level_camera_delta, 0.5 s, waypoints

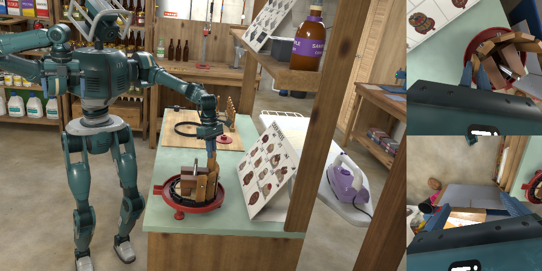R -461 389 1128, 0 100 0, 94 0 33, 110. L 90 601 1169, 17 97 -17, -67 -1 -74, 11. Base. Camera 798, 4 41 91, 100 -9 0

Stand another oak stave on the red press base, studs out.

R500500500 L494505495502500498489 B500500500
